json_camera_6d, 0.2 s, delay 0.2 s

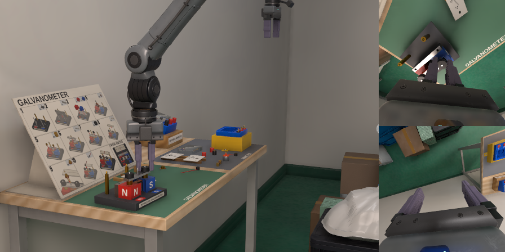R 362 -402 2348, -1 98 18, -50 15 -85, 94. L -119 106 1430, -1 98 18, 99 -2 16, 23. Base. Camera 452, 1 -98 -18
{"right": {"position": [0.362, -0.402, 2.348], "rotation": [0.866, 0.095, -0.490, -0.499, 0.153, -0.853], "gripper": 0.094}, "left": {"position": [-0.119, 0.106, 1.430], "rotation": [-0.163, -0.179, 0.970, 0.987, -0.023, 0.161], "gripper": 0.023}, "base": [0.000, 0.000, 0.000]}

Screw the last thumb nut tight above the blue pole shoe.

{"right": {"position": [0.362, -0.402, 2.348], "rotation": [0.866, 0.096, -0.490, -0.499, 0.153, -0.853], "gripper": 0.094}, "left": {"position": [-0.120, 0.106, 1.430], "rotation": [-0.171, -0.179, 0.969, 0.985, -0.024, 0.170], "gripper": 0.038}, "base": [0.000, 0.000, 0.000]}
